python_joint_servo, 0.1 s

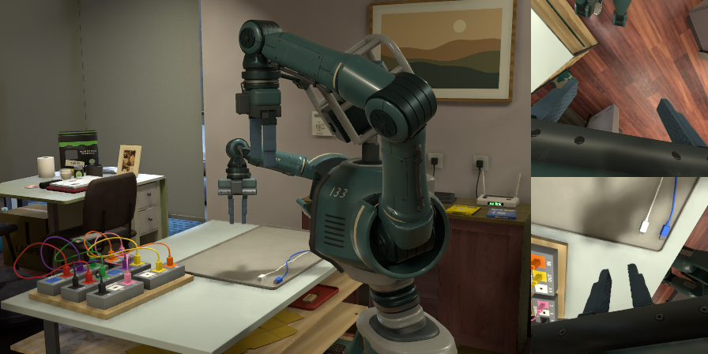R joints 103 113 -85 112 -78 105 106, 242 -513 186, 4 17 -98, -97 25 0, 24. L joints 162 37 -115 95 -33 109 -125, 305 178 471, 0 0 -100, 0 100 0, 110. Torso joints 428. Base. Camera 533 1310 633, -20 -96 -17, -98 20 -1
right.servo_j([1.794, 1.979, -1.488, 1.956, -1.367, 1.827, 1.848])
right.gripper.move(0.024)
left.servo_j([2.833, 0.644, -2.004, 1.662, -0.575, 1.898, -2.178])
left.gripper.move(0.110)
torso.move(0.428)
base.move(0.000, 0.000, 0.000)

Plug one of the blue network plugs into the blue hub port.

right.servo_j([1.696, 2.192, -1.482, 2.054, -1.269, 1.705, 1.860])
left.servo_j([2.833, 0.640, -2.003, 1.652, -0.574, 1.903, -2.180])
torso.move(0.425)
